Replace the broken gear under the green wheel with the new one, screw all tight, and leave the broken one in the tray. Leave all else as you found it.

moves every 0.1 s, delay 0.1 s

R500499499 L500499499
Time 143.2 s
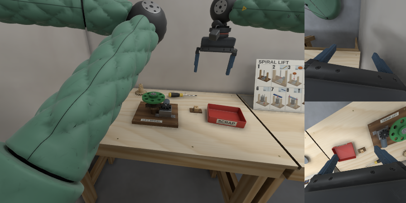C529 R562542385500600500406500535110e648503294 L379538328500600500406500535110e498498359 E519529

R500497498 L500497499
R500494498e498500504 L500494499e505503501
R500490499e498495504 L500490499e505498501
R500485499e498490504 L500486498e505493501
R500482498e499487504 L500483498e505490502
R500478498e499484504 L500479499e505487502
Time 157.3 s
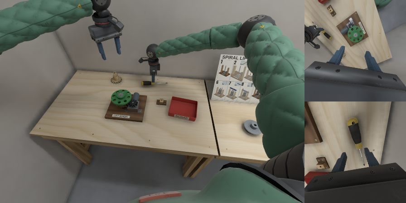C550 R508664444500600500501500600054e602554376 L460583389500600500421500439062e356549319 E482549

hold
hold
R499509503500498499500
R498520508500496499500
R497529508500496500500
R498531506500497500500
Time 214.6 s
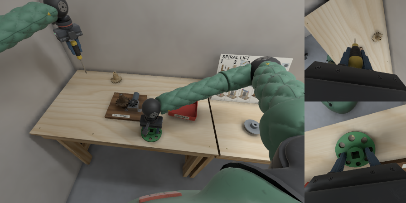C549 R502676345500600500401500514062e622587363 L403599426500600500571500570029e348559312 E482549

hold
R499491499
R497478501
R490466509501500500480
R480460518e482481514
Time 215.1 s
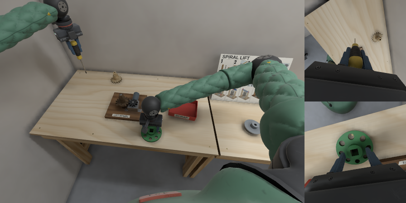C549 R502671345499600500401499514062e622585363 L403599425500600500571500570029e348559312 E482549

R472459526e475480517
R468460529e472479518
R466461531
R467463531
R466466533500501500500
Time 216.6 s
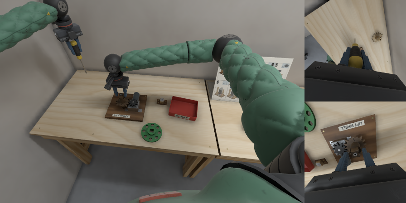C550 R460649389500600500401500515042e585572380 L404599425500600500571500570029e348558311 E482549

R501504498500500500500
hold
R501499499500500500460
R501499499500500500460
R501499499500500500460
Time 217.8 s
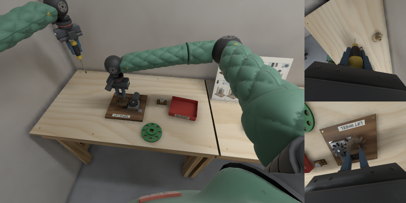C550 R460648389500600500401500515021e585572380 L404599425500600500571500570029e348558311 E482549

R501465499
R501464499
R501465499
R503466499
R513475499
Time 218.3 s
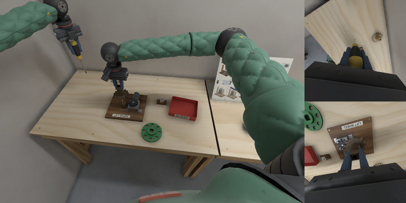C549 R460632389500600500401500515021e586564380 L404599425500600500571500570029e348558311 E482549

R527485498
R544495498
R556501498e549499487
R563505497
R563506497
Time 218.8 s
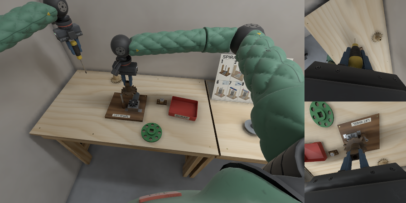C549 R476626388500600501401500515021e602561377 L404599425500600500571500570029e348558311 E482549

R561510497
R560513497
R560516497
R559516497e545503472
R560517497e547500469
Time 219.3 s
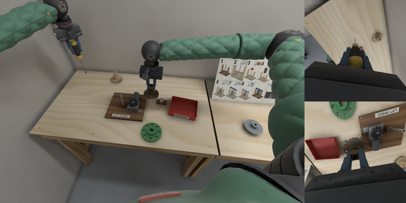C549 R506632387499600500401499514021e630562363 L404599425500600500571500570029e348558311 E482549

R559515496
R558515496
R559516496
R558516497
R555516497
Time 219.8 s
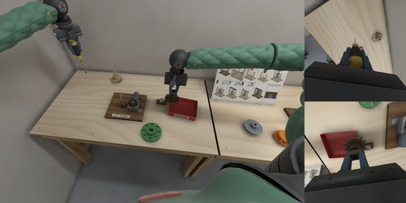C549 R537641385499600500401499515021e655562343 L403599425500600500571500570029e347559312 E482549

R541519497
R525519498e508501490
R509512499
R502503500
hold
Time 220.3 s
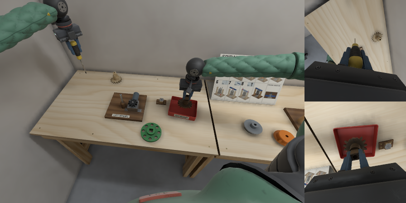C549 R555651384499600500401499515021e665561330 L403599426500600500571500570029e347559312 E482549

R500498498
hold
hold
R499498498
R498497498
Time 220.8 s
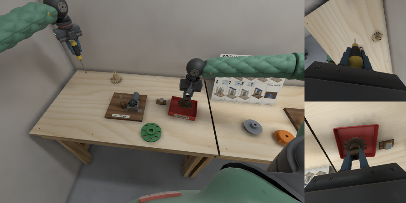C549 R555651384500600500401500515021e665561330 L403599426500600500571500570029e347559312 E482549

hold
R499498499
hold
hold
R498508500500499500500
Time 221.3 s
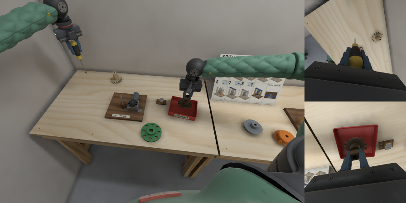C549 R555651384500600500401500515021e665561330 L403599426500600500571500570029e347559312 E482549

R497519501
R497528501
R498528501
R499523500
R500514499
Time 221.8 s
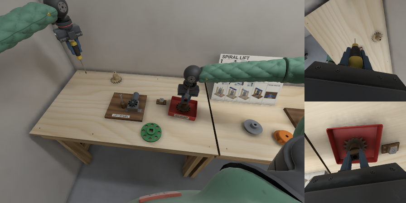C549 R554662384500600500401500514021e663565332 L403599426500600500571500570029e347559312 E482549

R499505498
hold
hold
hold
R500499499500500500523
hold
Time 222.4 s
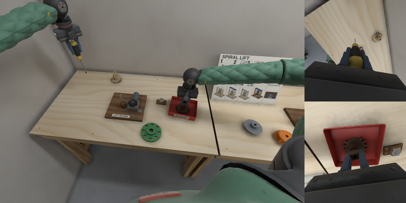C549 R554665385500600500401500514021e662567333 L403599426500600500571500570029e347559312 E482549

hold
hold
hold
hold
R499497499
R499494499
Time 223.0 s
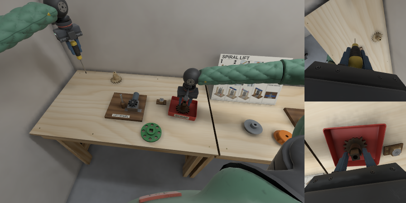C549 R554665385500600500401500514044e662567333 L403599426500600500571500570029e347559312 E482549

R499490499
R500485498
R498480499
R490476504500498500500e490495512
R479475510500497499500e482495522
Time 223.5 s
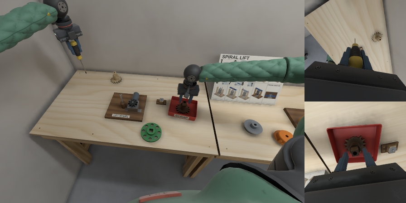C549 R554659385500600500401500513044e663565332 L403599426500600500571500570029e347559312 E482549

R463482519500495499500
R451491525500494500500
R445497528500493500500
R444497528501492500500
R445497527501492500500
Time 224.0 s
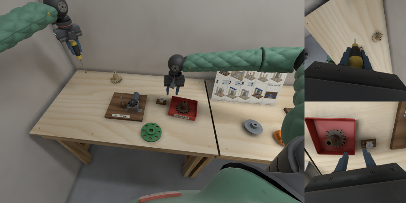C549 R532653397500600500400500503044e648566348 L403599426500600500571500570029e347559312 E482549

R446496527501493500500e445507537
R445496528500493500500e441505536
R444496529500492501500e440505533
R445497528501492501500
R445497528501493500500
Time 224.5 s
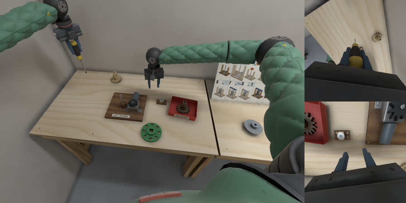C549 R505652413500600499401500489044e623568366 L403599425500600500571500570029e348558311 E482549

R445496528501493500500
R444496528501493500500
R444496528501492500500
R445497528500492500500
R445497529500493500500
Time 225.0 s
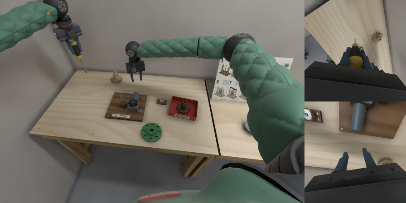C550 R477651428501600500403500476044e595570377 L404599425500600500571500570029e348558311 E482549

R446497528501493501500
R445496529501492501500
R446496529501492500500
R447497528501493500500
R450498526501493500500
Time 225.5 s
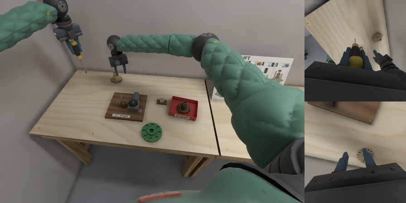C550 R450650444500600499407500463044e562571382 L404599425500600500571500570029e348558311 E482549

R462503520501495501500
R478508511501497501500
R494507505
hold
R502498500501500500500
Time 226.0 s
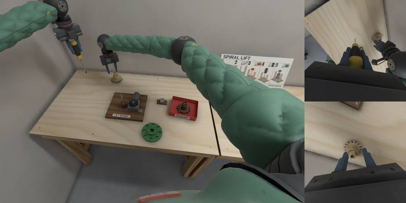C550 R436653452500600500409500458044e540573380 L404599425500600500571500570029e349558311 E482549

hold
R500499500
R502505508
R503513516
R504522518
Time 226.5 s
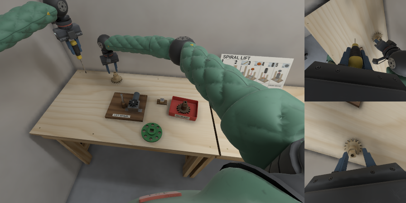C550 R436655455500600500410500457044e538573380 L404599425500600500571500570029e348558311 E482549

R503525515
R503521508
R502513502
hold
R502501498
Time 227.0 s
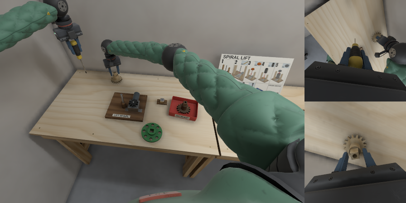C550 R437665460500600500410500457044e531579377 L404599425500600500571500570029e349558311 E482549

hold
R502499499500501500460
R502498499500501500460
R501498499500500500460
R501498498500500500466
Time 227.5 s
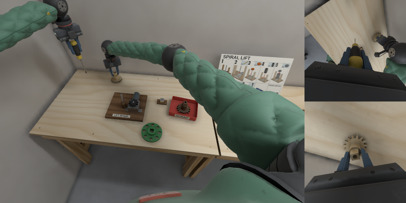C550 R437666460500600500409500458024e531579377 L404599425500600500571500570029e349558311 E482549

hold
hold
hold
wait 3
R503483495
R505469489500502500500
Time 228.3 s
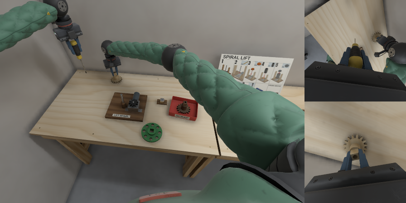C550 R437665460500600500409500458021e531579377 L404599425500600500571500570029e349558311 E482549

R510458476500506500500
R514458462500509500500
R518460454500510500500
R518463451499511500500
R518464449499512500500
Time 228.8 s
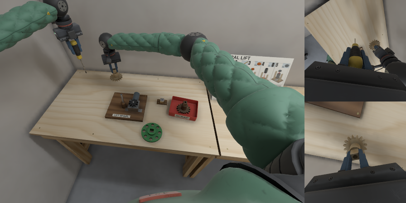C550 R442646444500600501405501470021e550570382 L404598425500600500571500570029e348558311 E482549

R517465450499512500500
R518465448499512500500
R518468448499512500500e527487500
R519472445500513500500
R520479444499513500500
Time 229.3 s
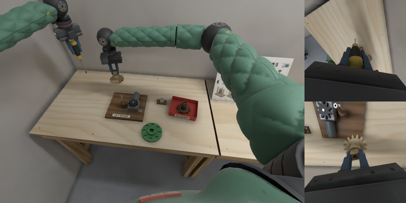C550 R450630418500600501400500491021e571562383 L404599425500600500571500570029e348558311 E482549

R521486441499513500500
R520492443499513500500
R516500452499511500500
R511506467499508500500
R506509483
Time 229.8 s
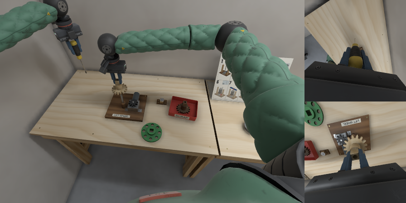C549 R458627392500600500401500512021e584560382 L404599425500600500571500570029e348558311 E482549

R503510494
R501506498
R500501499
hold
hold
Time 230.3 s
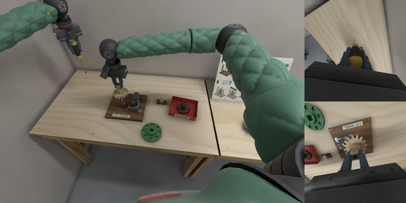C550 R459630389500600500401500514021e585562381 L404599425500600500571500570029e348558311 E482549

hold
hold
hold
R501499500
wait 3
R501501498
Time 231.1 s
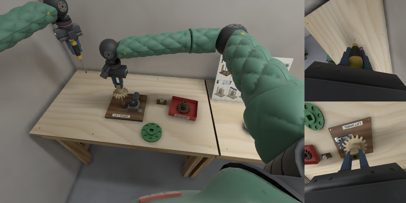C549 R459630389500600500401500514021e585562381 L404599425500600500571500570029e348558311 E482549

R502505498
R502510498
R501514499
R501524498
R501533498500500500500
